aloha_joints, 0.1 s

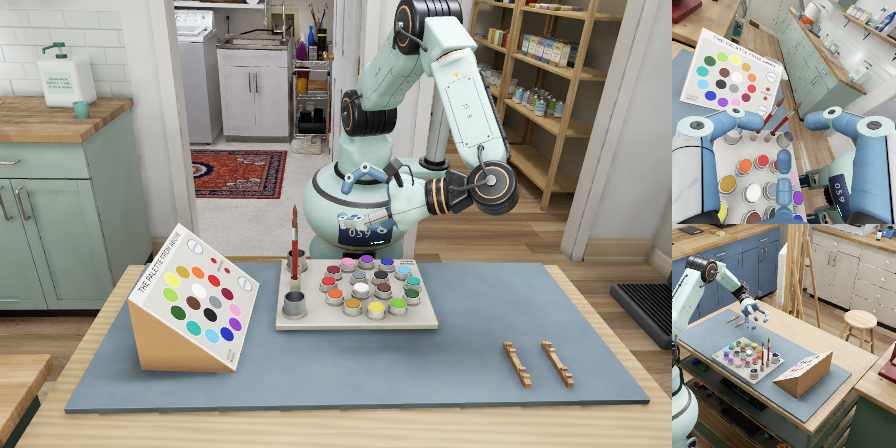R joints -13 39 88 -55 101 -128, 448 -97 228, -34 -89 -30, -94 35 3, 49, tips 0 -33 134, 28 16 134, -28 16 134. Torso joints 285. Base. Camera 1213 -171 591, -89 7 -45, 6 100 3
[-0.226, 0.676, 1.534, -0.952, 1.763, -2.242, 0.35, 0.000, -0.033, 0.134, 0.028, 0.016, 0.134, -0.028, 0.016, 0.134, 0.285, 0.000, 0.000, 0.000]

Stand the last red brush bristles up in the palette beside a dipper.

done
